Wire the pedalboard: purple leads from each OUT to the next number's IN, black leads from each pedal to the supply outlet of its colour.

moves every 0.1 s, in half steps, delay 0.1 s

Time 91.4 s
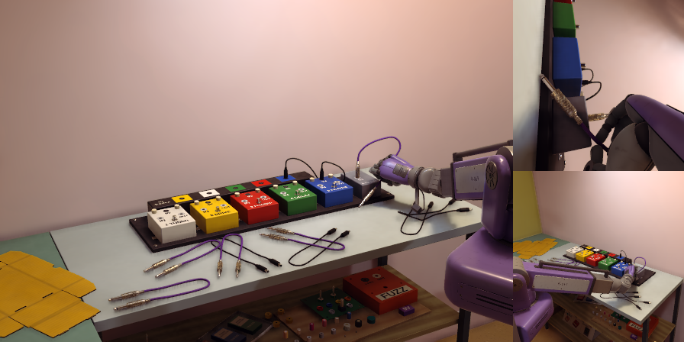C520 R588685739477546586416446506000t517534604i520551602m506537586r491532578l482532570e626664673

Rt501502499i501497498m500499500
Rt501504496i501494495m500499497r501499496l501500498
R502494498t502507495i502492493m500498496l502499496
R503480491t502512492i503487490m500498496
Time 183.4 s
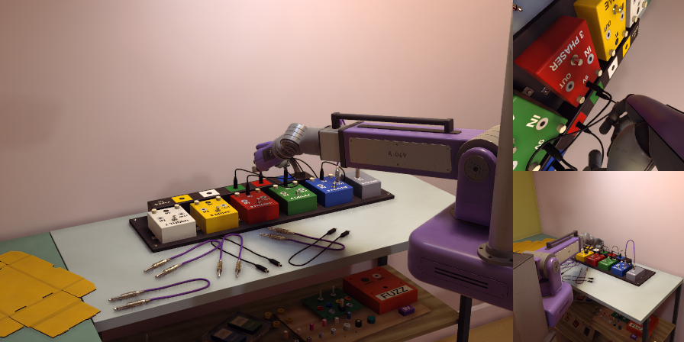C520 R509668719524548584406531510010t518528604i518568605m506537587r491531579l482532570e541629660

R523494468491480463500
R523494468491480463500
R523496470492480465500
R523498470490480465500
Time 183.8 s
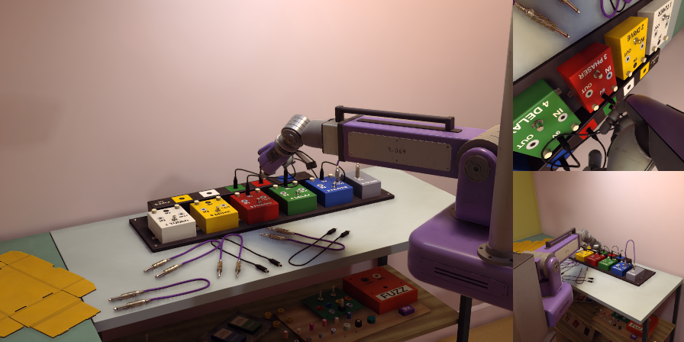C520 R513667713524546586414552496010t518528604i518568605m506537587r491531579l482532570e542625658

R523500470490482465500
R523500470490482465500
R523502471488480466500
R521502472488480468500
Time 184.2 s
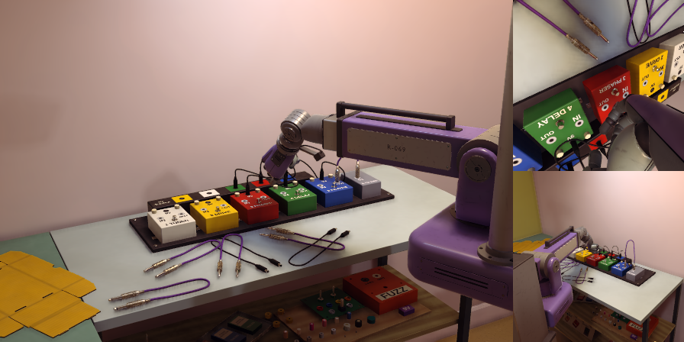C520 R518667706523546586433572479010t518528604i518568605m506537587r491531579l482532570e542621655

R521504472488478468500
R521506472488478468500
R522508474486480468500
R520510474486480468500
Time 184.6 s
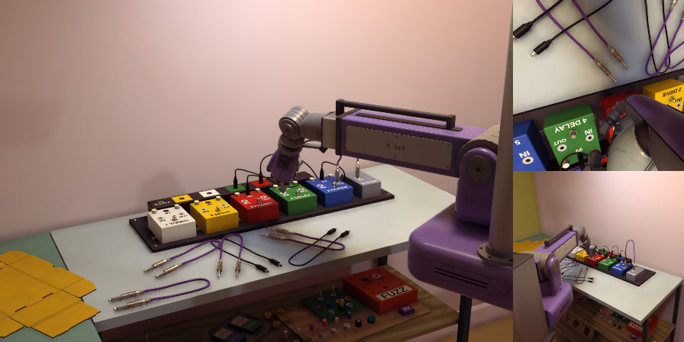C520 R521668701521548585453581466010t518528604i518568605m506537587r491531579l482532570e541620654

R520510474484480468500
R520512474484478468500
R520512474484478468500
R520514474484478468500
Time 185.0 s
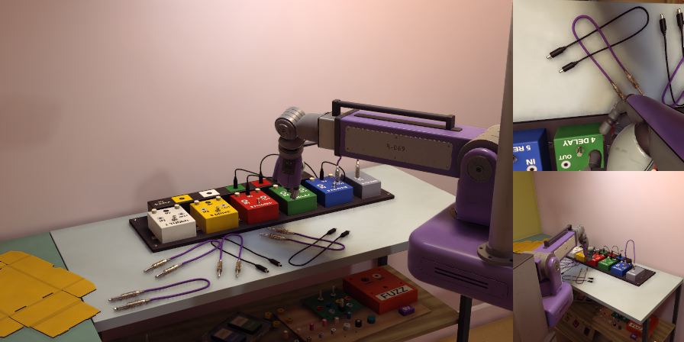C520 R525671695518552583481585451010t518528604i518568605m506537587r491531579l482532570e538621653

R518514476483478471500
R518516476483478471500
R519518478481478471500
R519518478481478471500
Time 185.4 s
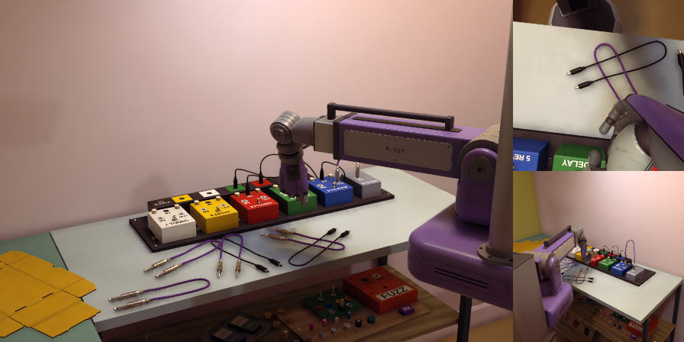C520 R528674690517557580504581441010t518528604i518568605m506537587r491531579l482532570e536622653

R518520476481478471500
R518520476481478471500
R517520479479478473500
R517522479479478473500
